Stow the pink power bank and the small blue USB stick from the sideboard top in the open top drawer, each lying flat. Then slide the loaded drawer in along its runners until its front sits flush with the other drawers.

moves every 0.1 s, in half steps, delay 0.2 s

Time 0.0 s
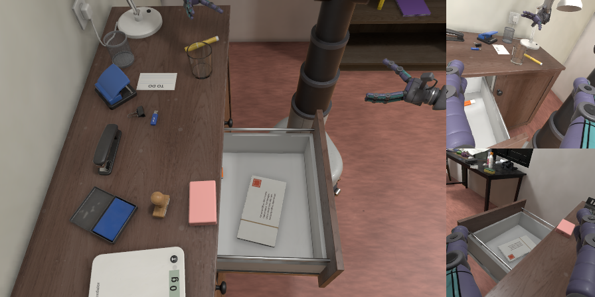C558 R482648451557507418423468444083t500450596i508549597m492549597e471592480 L580641377415507552549480585083t500550596i508451597m492451597e633596388

hold
R500502497
R493514487502502504500
R482532468507506511500
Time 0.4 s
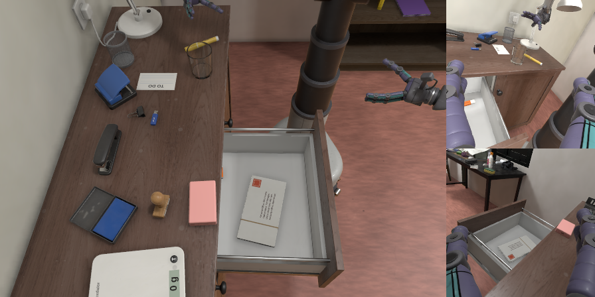C558 R482649450557507418423468444083t500450596i508549597m492549597e471592480 L580641377415507552549480585083t500550596i508451597m492451597e633596388

R472550446509512518500
R462566423512518523500
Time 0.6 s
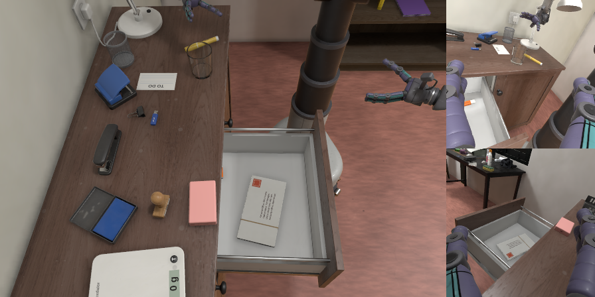C558 R480652447555511417424466445083t500450596i508549597m492549597e470594478 L580641377415507552549480585083t500550596i508451597m492451597e632596388

R453576400517524527500
R444580379520530526500
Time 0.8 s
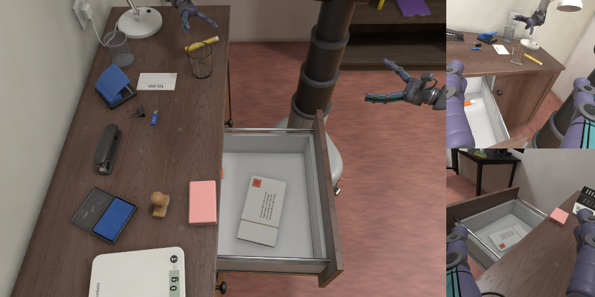C558 R476659439548519414423462448083t500450596i508549597m492549597e469597475 L580641377415507552549480585083t500550596i508451597m492451597e632596388

R439578363521534525500
R441570351525540520500
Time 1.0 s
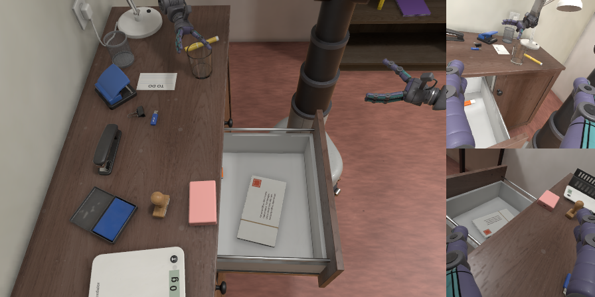C558 R470668426536529412422458454083t500450596i508549597m492549597e469602469 L580641377415507552549480585083t500550596i508451597m492451597e633596388

R447556343527544514500
R460540343528546507500
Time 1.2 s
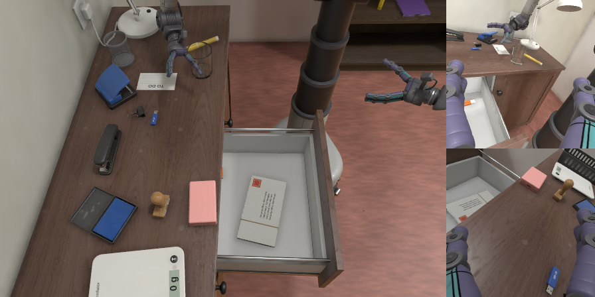C558 R463676410521540411419455462083t500450596i508549597m492549597e469607461 L580641377415507552549480585083t500550596i508451597m492451597e633596388

R479526349528546497500
R501512359529544487500
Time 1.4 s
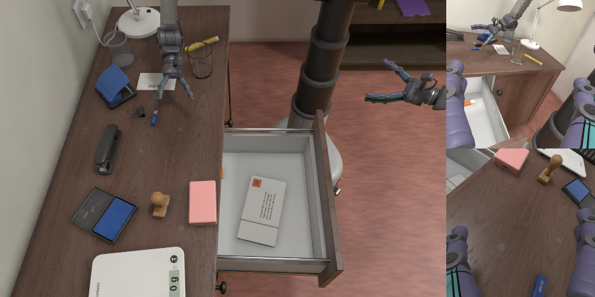C558 R458681392504549413415456471083t500450596i508549597m492549597e471611452 L580641377415507552549480585083t500550596i508451597m492451597e633596388

R524498372528538479500
R544488386526530472500
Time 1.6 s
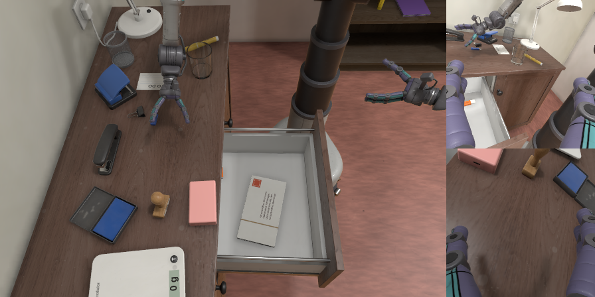C558 R457683377493558419409463482083t500450596i508549597m492549597e474613442 L580641377415507552549480585083t500550596i508451597m492451597e633596388

R558480403524522471500
R567476421522516469500e541486430
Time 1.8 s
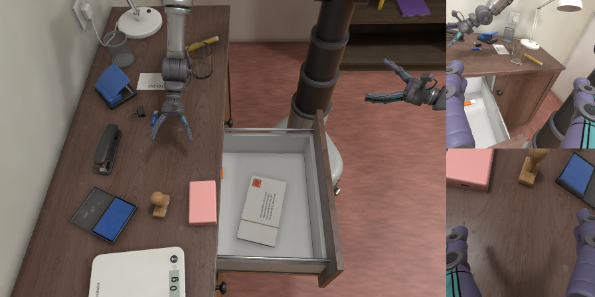C558 R462682364490566426404474489083t500450596i508549597m492549597e478614433 L580641377415507552549480585083t500550596i508451597m492451597e632596388

R568474439518512471500e536486447
R559476456515506476500e529490462
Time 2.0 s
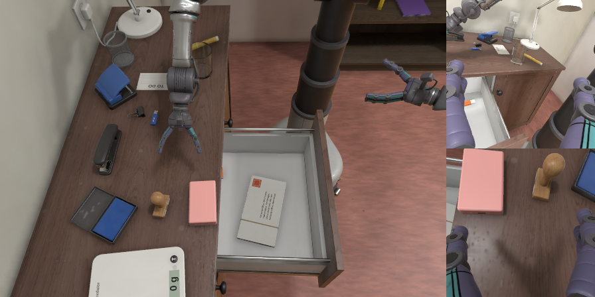C558 R469679355494573432401486494083t500450596i508549597m492549597e483613426 L580641377415507552549480585083t500550596i508451597m492451597e633596388

R544480471511504483500
R525488485505502491500
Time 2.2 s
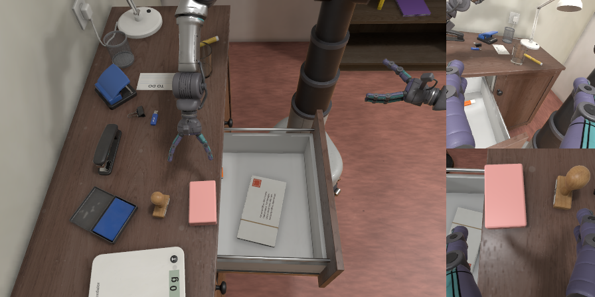C558 R476677350499577437400496496083t500450596i508549597m492549597e486611422 L580641376415507552549480585083t500550596i508451597m492451597e632596388

R509494495501500496500
hold
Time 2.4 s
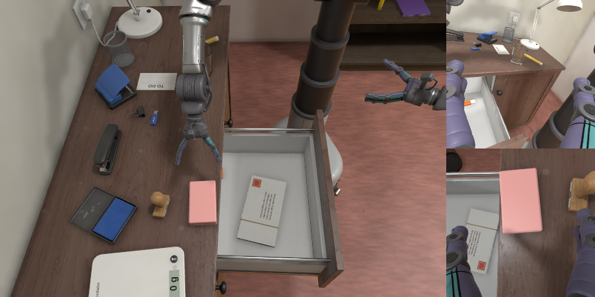C558 R479675348502579438400499497083t500450596i508549597m492549597e487610420 L580641377415507552549480585083t500550596i508451597m492451597e633596388

hold
hold
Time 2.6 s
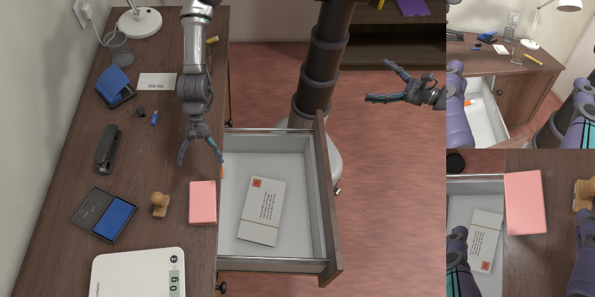C558 R480675348502579439400500496083t500450596i508549597m492549597e487611420 L580641377415507552549480585083t500550596i508451597m492451597e633596388

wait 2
L500504500
Re497500500 L500508500e500508500
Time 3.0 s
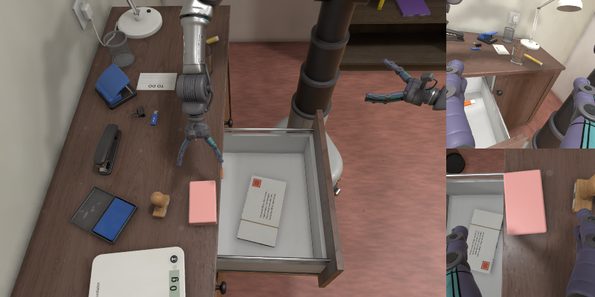C558 R480675348502579438400500496083t500450596i508549597m492549597e487611420 L580641377415507552549480585083t500550596i508451597m492451597e633596388

Re494500501 L502510501e502510501
Re493500502 L502512501e502512501
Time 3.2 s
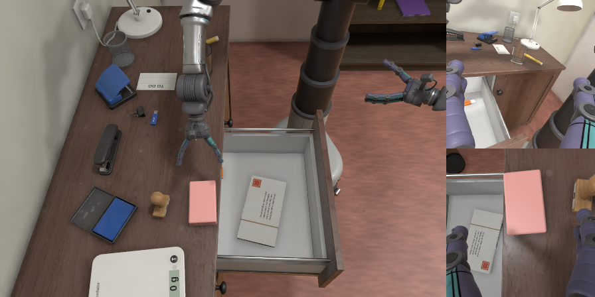C558 R479675348502579438400500497083t500450596i508549597m492549597e487611420 L580642376415507552549480585083t500550596i508451597m492451597e632597388

Re493500502 L499514502e500516500
Re492500501 L499518502e500518500
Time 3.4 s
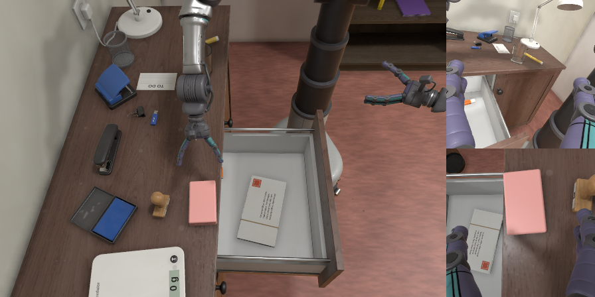C558 R479675348502579438400500497083t500450596i508549597m492549597e486611420 L580643377415507552549480585083t500550596i508451597m492451597e633599388

Re492500501 L500522500e500522500
R500496500e493500502 L500522500e500524500
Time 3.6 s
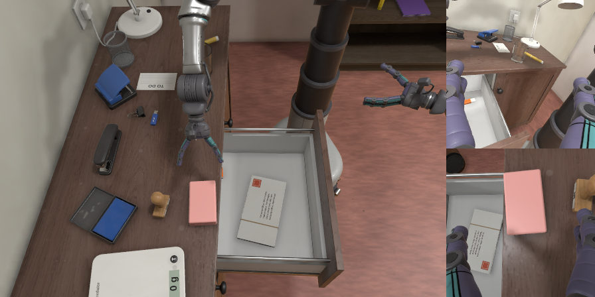C558 R480675348502579438400500496083t500450596i508549597m492549597e486611420 L580645377415507552549480585083t500550596i508451597m492451597e632601388

Re493502502 L500524500e500526500
Re492504504 L502530501e500530500
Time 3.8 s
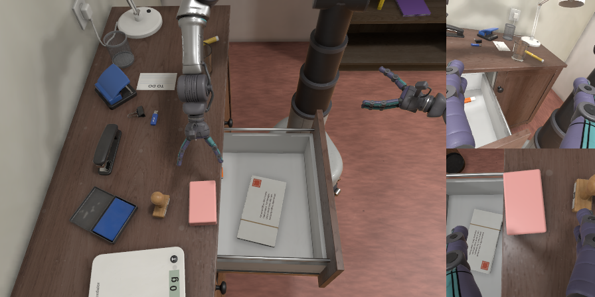C558 R479675348502579438400500497083t500450596i508549597m492549597e485611420 L580648377415507552550480585083t500550596i508451597m492451597e633603388

Re492506504 L502532501e501532498
Re492506506 L500532500e500532500
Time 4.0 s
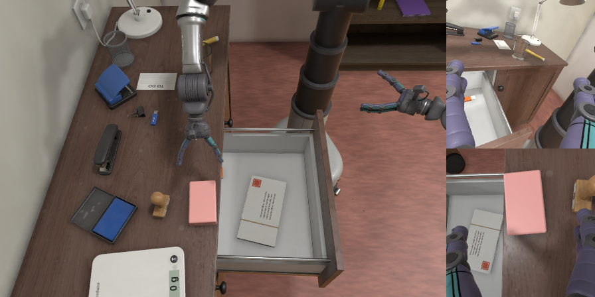C558 R480675348502579438400500497083t500450596i508549597m492549597e484611421 L580651377415507552549480585083t500550596i508451597m492451597e632607388

Re493508505 L500534500e500534500
Re493510505 L500536500e500538500
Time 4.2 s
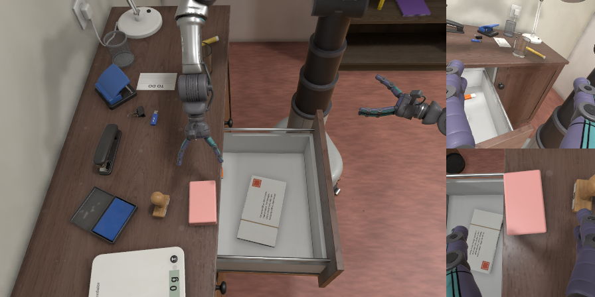C558 R479675348502579438400500497083t500450596i508549597m492549597e483612421 L580655377415507552549480585083t500550596i508451597m492451597e632610388

Re495510506 L500538500e500538500
Re494512508 L500540500e500540500
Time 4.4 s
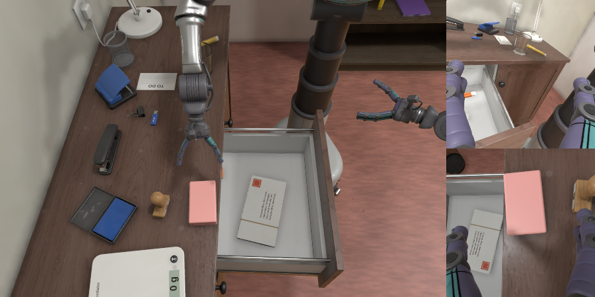C558 R480675348502579438400500496083t500450596i508549597m492549597e482613422 L580659377415507552550480585083t500550596i508451597m492451597e632614388

Re494516508 L500542500e498542499
Re495518509 L500542500e500542500
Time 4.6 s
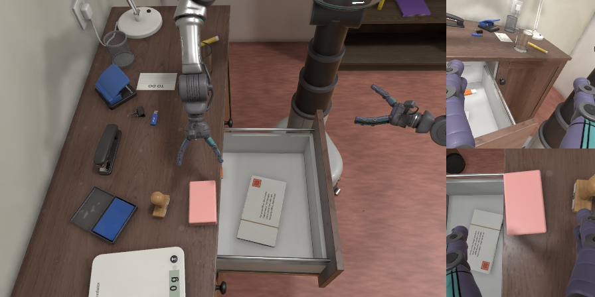C558 R479675348502579438400500497083t500450596i508549597m492549597e482614423 L580663377415507552549480585083t500550596i508451597m492451597e632619388

Re494520511 L499544502e500544500
Re495520509 L500544503e500544500
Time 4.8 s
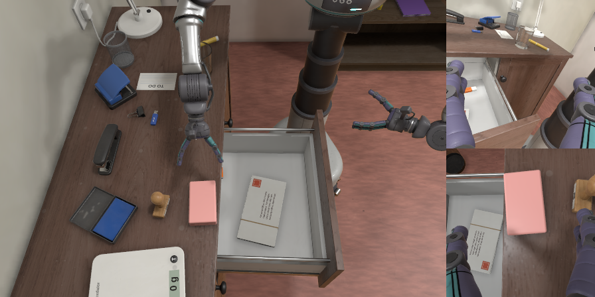C558 R480675348502579438400500496083t500450596i508549597m492549597e481616424 L580668376415507552549480585083t500550596i508451597m492451597e632624388

Re496518507 L502544501e498544499
Re496518507 L500540500e498540499
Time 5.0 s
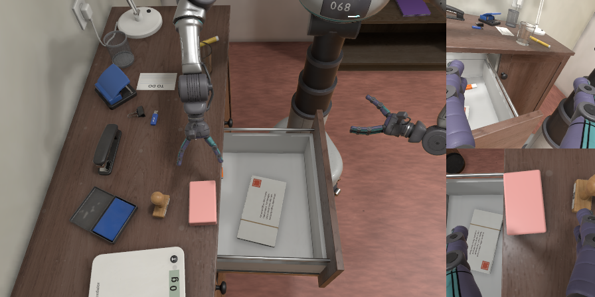C558 R479675348502579438400500497083t500450596i508549597m492549597e480618425 L580673377415507552549480585083t500550596i508451597m492451597e632629388

Re499518507 L500534500e500534500
Re499522507 L500536500e500536500
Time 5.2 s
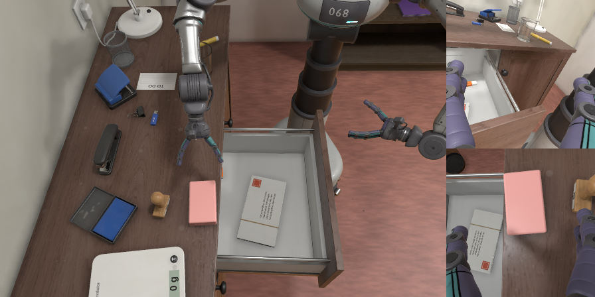C558 R480675348502579438400500497083t500450596i508549597m492549597e480620426 L580678377415507552549480585083t500550596i508451597m492451597e632633388

Re498526509 L500542500e500542500
Re498526509 L500542500e500544500
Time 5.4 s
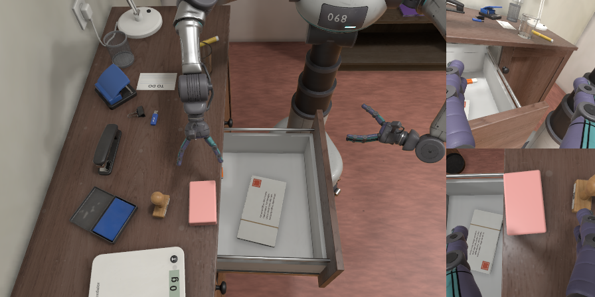C558 R480675348502579438400500497083t500450596i508549597m492549597e480623427 L580682377415507552549480585083t500550596i508451597m492451597e632637388

Re499524507 L500540500e500542500
Re501524506 L502538501e500538500
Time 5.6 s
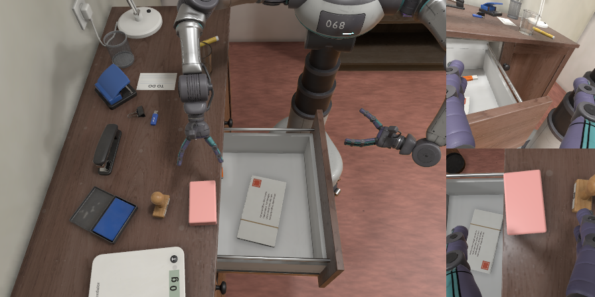C558 R479675348502579438400500497083t500450596i508549597m492549597e480626428 L580687376415507552549480585083t500550596i508451597m492451597e632642388

Re501524506 L502538501e500538500
Re502524504 L499536502e500538500
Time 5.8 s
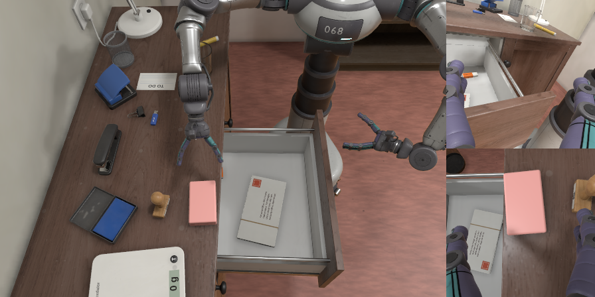C558 R480675348502579438400500496083t500450596i508549597m492549597e480628428 L580691377415507552549480585083t500550596i508451597m492451597e632646388

Re502526504 L500538500e500540500
R500500500e503526503 L500538500e500540500
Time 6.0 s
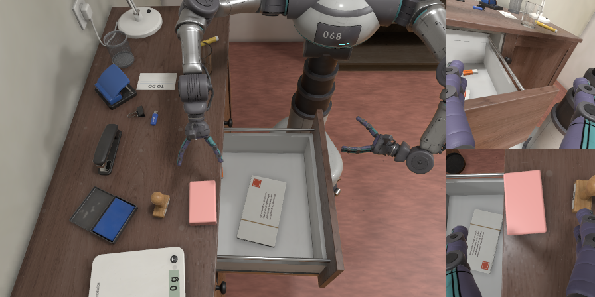C558 R479675348502579438400500497083t500450596i508549597m492549597e480631429 L580695377415507552550480585083t500550596i508451597m492451597e632650388

Re503526503 L500538500e500540500
Re503526503 L500538500e500538500
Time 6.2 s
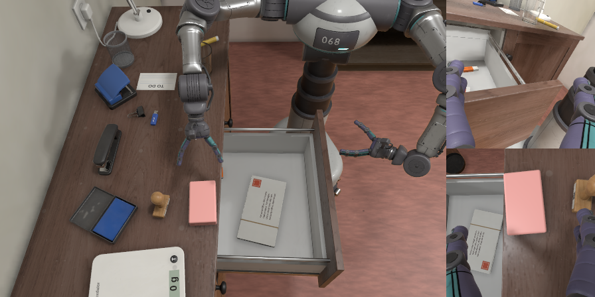C558 R479675348502579438400500497083t500450596i508549597m492549597e480634429 L580699377415507552549480585083t500550596i508451597m492451597e632655388

Re504524501 L502538501e500538500
Re504524501 L502536501e500536500
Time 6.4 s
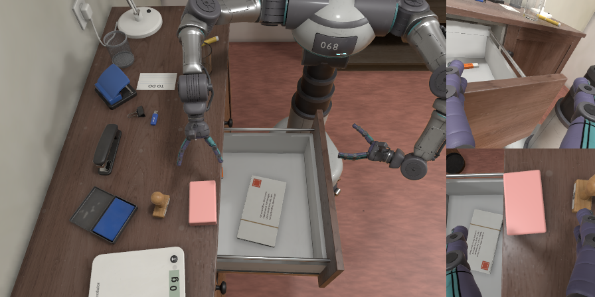C558 R479675348502579438400500496083t500450596i508549597m492549597e481636430 L580704376415507552549480585083t500550596i508451597m492451597e632659388

Re504524501 L500534500e500534500
Re506524499 L500530500e502532501
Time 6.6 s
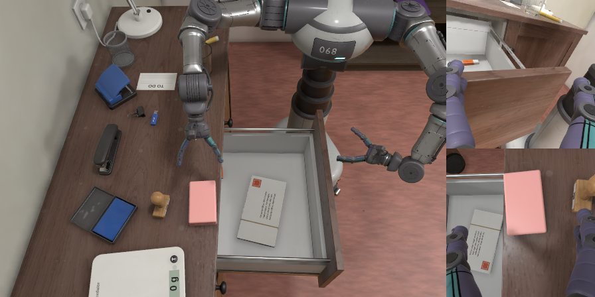C558 R480675348502579438400500497083t500450596i508549597m492549597e481639430 L580708377415507552549480585083t500550596i508451597m492451597e632663388

Re508524499 L499528502e503530500
Re508524499 L500526500e503528500
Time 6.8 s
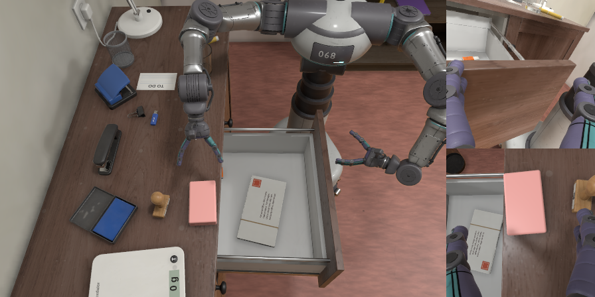C558 R479675348502579438400500497083t500450596i508549597m492549597e482642430 L580711377415507552549480585083t500550596i508451597m492451597e632666388

Re506520499 L500524500e502526501
R500500500e504516498 L500520500e500522500
